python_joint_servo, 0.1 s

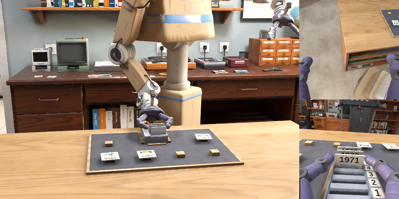R joints -29 -1 -8 76 58 26 121, 232 -455 892, 73 -68 -8, -68 -73 2, 54, tips 0 -35 146, 0 36 147. L joints 86 63 -86 121 -44 -2 -172, 429 188 1152, 40 -61 -68, -78 -62 10, 126, tips 0 75 146, 0 -74 147. Torso joints 650. Base. Camera 878 -1303 1256, -60 76 -25, 78 62 0
right.servo_j([-0.510, -0.020, -0.147, 1.327, 1.015, 0.447, 2.112])
right.gripper.move(0.054)
right.move_thumb(0.000, -0.035, 0.146)
right.move_index(0.000, 0.036, 0.147)
left.servo_j([1.509, 1.107, -1.499, 2.117, -0.772, -0.026, -3.008])
left.gripper.move(0.126)
left.move_thumb(0.000, 0.075, 0.146)
left.move_index(0.000, -0.074, 0.147)
torso.move(0.650)
base.move(0.000, 0.000, 0.000)

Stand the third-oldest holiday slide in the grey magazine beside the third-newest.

right.gripper.move(0.056)
right.move_thumb(0.000, -0.037, 0.146)
